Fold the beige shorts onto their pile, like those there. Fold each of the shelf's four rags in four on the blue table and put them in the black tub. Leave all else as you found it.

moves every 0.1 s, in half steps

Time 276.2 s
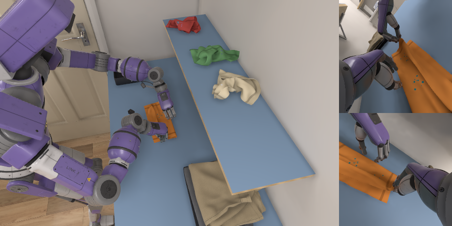C550 R484724402504600508596494526000t512547623i521547624m503548626r487547622e441678317 L493724439520598506472500596036t515479625i521428625m504428625r487427621e410665477

R493506497505500483500
R493508497506500479500
R494510497506500477500
R496510499506500477500
R498512500506500477500e481512492
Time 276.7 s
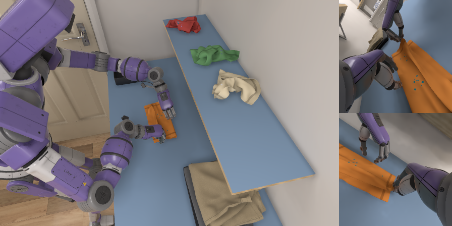C550 R483726402522597513593475526000t512547623i521547624m503548626r487547622e436681314 L493724439520598506472500596036t515479625i521428625m504428625r487427621e410665477

R502514500506500477500e485510495
R504514501506500481500
R504512501505500485500
R504510503502500488500
R502506502501500494500
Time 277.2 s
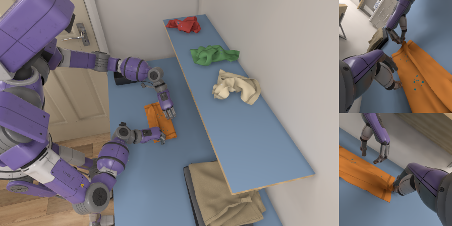C550 R485729402538591517588458524000t512547623i521546624m503548626r487547622e432684313 L493724439520598506472500596036t515479625i521428625m504428625r487427621e410665477

hold
R500500500
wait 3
Rt507529483i497482490m502490493r500502500
Rt505509495i499499498m500505500r499511501
Rt503484501i500518502m500518500r500521501
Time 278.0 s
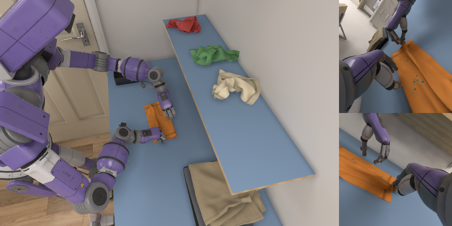C550 R485729402539591518587458524000t512549621i521547624m502552626r487554622e432684314 L493724439520598506472500596036t515479625i521428625m504428625r487427621e410665477

Rt504474503i501524502m502520500r500521500
Rt505467504i500523502m501513500r501510499
Rt502480501i499515499m501509499r501507499
Rt500490500i499506499r500504500
Ri500502500
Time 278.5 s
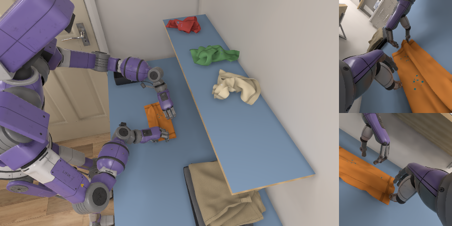C550 R485729402539590518587458524034t516523623i521573625m504572625r487572622e432684314 L493724439520598506472500596036t515479625i521428625m504428625r487427621e410665477

Rt499494501
Rt499494501i500499500
Rt499493501i500499500
hold
Rt499493501
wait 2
R503502486
R506498477t499493501
R508490479495494507500t499494501
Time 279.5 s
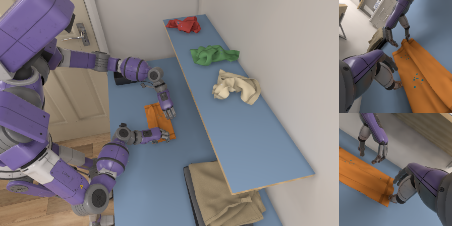C550 R485728400539590518587458524038t516519624i521572625m504572625r487573622e432683311 L493724439520598506472500596036t515479625i521428625m504428625r487427621e410665477

R504482489492488513500t499496501
R503472496492486513500t499500500
R500472500492486513500t500505500
R500482498
hold
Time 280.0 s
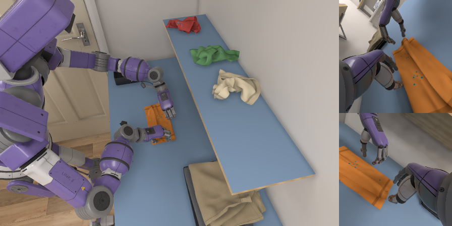C550 R485722399528595515588469536038t515519625i521572625m504572625r487573622e438677308 L493724439520598506472500596036t515479625i521428625m504428625r487427621e410665477

Rt500502499
hold
R500500502
R497498504498494502500
R495496507496488501500e516486499
R493494513491480502500
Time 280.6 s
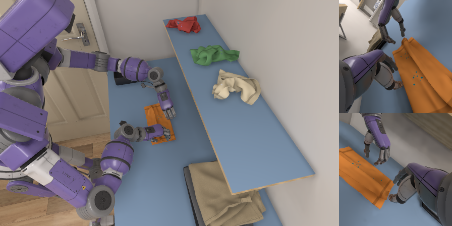C550 R484722400526596514586471542036t515521624i521572625m504572625r487573622e439676307 L493724439520598506472500596036t515479625i521428625m504428625r487427621e410666477

R491494517489476504500
R490492521489472504500 L500500500
R488492522489470504500
R490492522489468504500
R489494524489468504500
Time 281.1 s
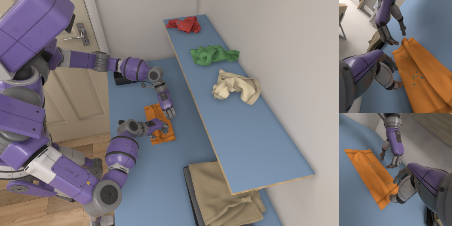C550 R481720405519598510571479567036t515521624i521572625m504572625r487573622e446670309 L493724439520598506472500596036t515479625i521428625m504428625r487427621e410666477

R491496525487468504500
R491498525487470504500
R491496527489470504500e532468522
R491496527489468502500e532466524
R491500527492468500500e526472523
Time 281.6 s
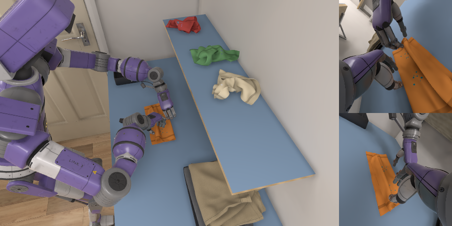C550 R479719412515599504548489587036t515521624i521572625m504572625r487573622e454662314 L493724439520598506472500596036t515479625i521428625m504428625r487427621e410666477

R491502529494468499500
R491502529494466497500
R491502527495468495500
R491504529496466497500
R491506529496466497500
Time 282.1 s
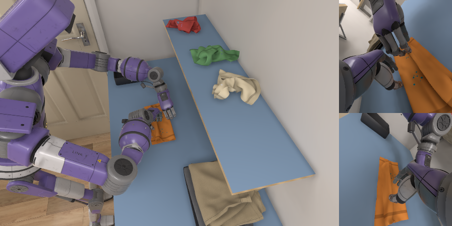C550 R476720420517598504518493598036t515521624i521572625m504572625r487573622e459656321 L493724439520598506472500596036t515479625i521428625m504428625r487427621e410666477

R493508529494468497500
R490508531494468497500
R490508531496468497500e516468544
R490510531496468497500
R493510529494470497500
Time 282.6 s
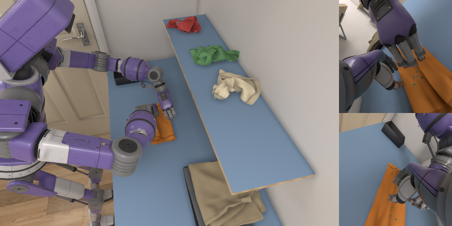C550 R474723429519598505488497599036t515521624i521572625m504572625r487573622e464649333 L493724439520598506472500596036t515479625i521428625m504428625r487427621e410665477

R493510527494472497500
R494508521496478497500
R497506516498484498500
R499504508500490498500
hold
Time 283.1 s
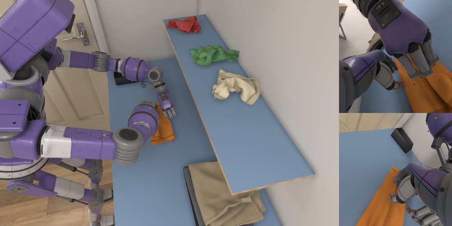C550 R473725433520598506472500596036t515521624i521572625m504572625r487573622e464647341 L493724439520598506472500596036t515479625i521428625m504428625r487427621e410665477

R498500502
hold
R498502500 L500502500
R499508494502506500500 L497510493498498500500
R500516488504512503500e498506487 L492520486496494499500
R499520486504514503500e497510485 L491524484496492499500
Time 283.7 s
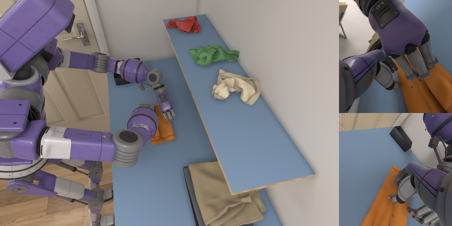C550 R473727432520598507477498597036t515521624i521572625m504572625r487573622e464648339 L492727437520598504469502595036t515479625i521428625m504428625r487427621e409667476

R499520486504514501500e495516483 L491522484496494499500
L494514489
hold
R502500500
hold
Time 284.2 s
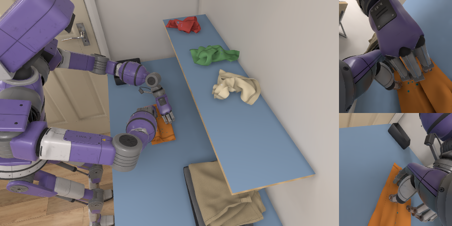C550 R472729430520598507482497598036t515521624i521572625m504572625r487573622e463650337 L491729435521598503468503595036t515479625i521428625m504428625r487427621e407669475

hold
L500502500
hold
L500502500
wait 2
L500502500
L500504500
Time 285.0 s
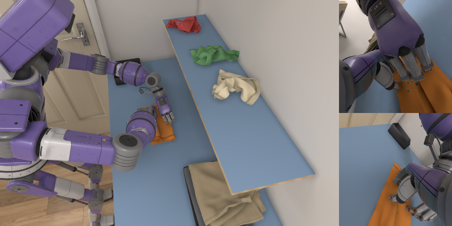C550 R472729430520598507482497598036t515521624i521572625m504572625r487573622e463650337 L492730435521598503468503595036t515479625i521428625m504428625r487427621e407669475

hold
hold
hold
L500502500
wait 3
L500502500
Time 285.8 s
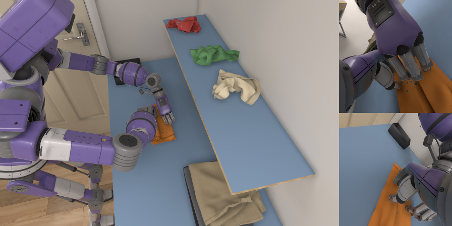C550 R472729430520598507482497598036t515521624i521572625m504572625r487573622e463650337 L491730435521598503468503595036t515479625i521428625m504428625r487427621e407669475

L500504500
L500502500500498500500
hold
hold
R496500499 L502502500
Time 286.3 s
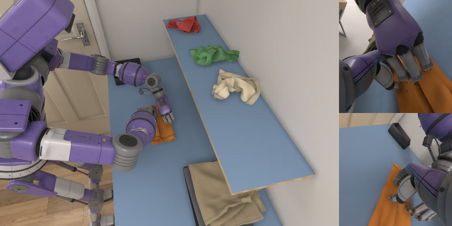C550 R472729430520598507482497598036t515521624i521572625m504572625r487573622e463650337 L492731435521598504467503594036t515479625i521428625m504428625r487427621e407669475

R494500499 L506502501
R494500499 L508502501
R494500497 L507502503
R494500497 L507502503
R494500499 L506502501
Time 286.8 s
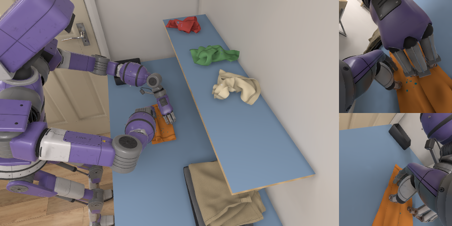C550 R471729430520598507482497598036t515521624i521572625m504572625r487573622e463650336 L493731435520598504467503594035t515478624i521428625m504428625r487427621e409669474

L504502501
Li500499501
hold
hold
R506500501
R513502505
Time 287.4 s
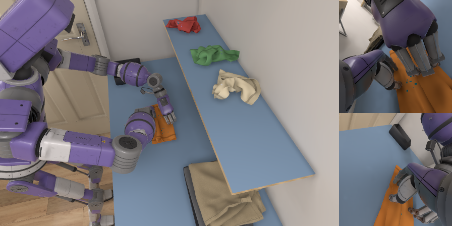C550 R471729430520598507482497598036t515521624i521572625m504572625r487573622e463650336 L494730435521598504467504594036t515479625i521428626m504428625r487427621e409669474

R513506505 Li499499500
R510510502
R504508501
hold
Lt499501499i500500499
Li501500499
hold
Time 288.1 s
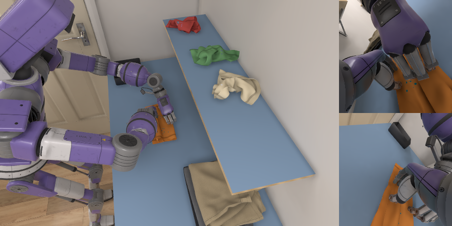C550 R473730430520598507482497598036t515521624i521572625m504572625r487573622e463650338 L494731435521598504467503594036t515479624i521427625m504428625r487427621e409669474

R498502500t500501501
R496502499 Lt501498500i500501500m500501499r500504501
R494500499 Lt501492499i500504500m500503499r500505501
R494502497 Lt502486498i500507499m500504499
R494502499t502500500 Lt501487498i500507499m500504499r500503500
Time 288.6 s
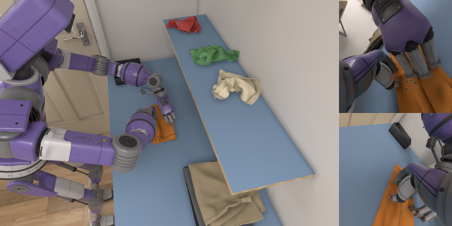C550 R472730430520598507482497598035t513522625i521572625m504572625r487573622e463651337 L494731435521598504467504594023t516470622i521432624m504431624r487432622e409669474

R492502499 Lt500494499m500503500r500503500
Lt500501500i500501500m500502500r500504500
Lt499504502r500504500
Rt503499500 Lt500504502i500499501m500501501
Lt500504501i500498501
Li500499501m500501501r500502500
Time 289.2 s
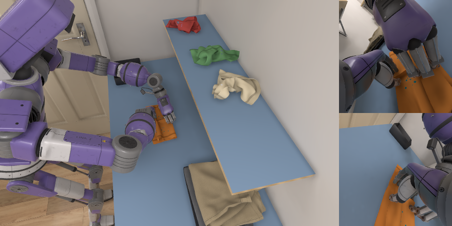C550 R471730430520598507482497598035t514522624i521572625m504572625r487573622e463651337 L494731435521598504467503594021t516470624i521434625m504434625r487437622e409669474

R500498500t503499500 Lm500501500r500502500
R498492500 Lt500501501
R494492497t503499500
R489496496t499500500
R488500498 Lm500501500r500501500
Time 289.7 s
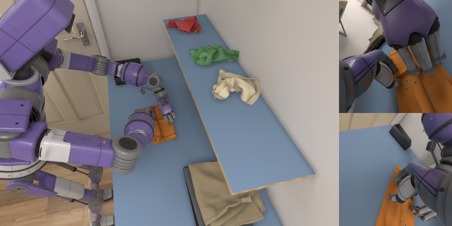C550 R469729429520598507482497598036t517521625i521572625m504572625r487573622e463651335 L494731435521598504467504594023t515472624i521434625m504435625r487439622e409669474

R494500501
hold
hold
R498504498 Li500501500r500501500
R498506498
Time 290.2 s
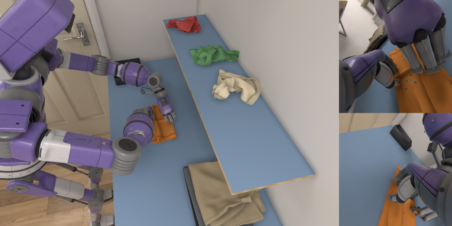C550 R468730429520598507482497598036t516521624i521572625m504572625r487573622e463652335 L494731435521598504467503594022t515472624i521434625m504435625r487440622e409669474

R498508498
R498508500 L500504500m500501500
R498506500
hold
Lt500499500
hold
Ri500493500m500493500r500493500
Rt502512500i500491500m500491500r500491500
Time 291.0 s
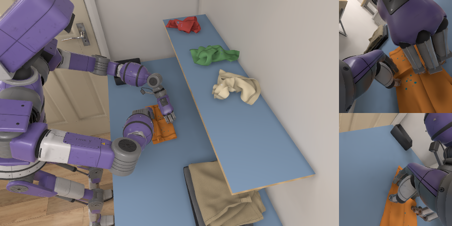C550 R468731429520598507482497598035t515521624i521571625m504571625r487571622e462652335 L494731435521598504467503594021t515472624i521435625m504436625r487440622e409669474

Rt503521499
Rt503522498
Rt504522496
Rt501503499
Rt499491501
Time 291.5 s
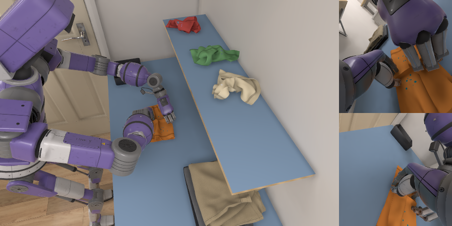C550 R468731429520598507482497598001t518546622i521563625m504563625r487564622e462653335 L494731435521598504467503594021t515472624i521435625m504436625r487440622e409669474

Rt498485502
Rt499488502
Ri501501501
Rt500496501
Rt499494501 Lr500501500
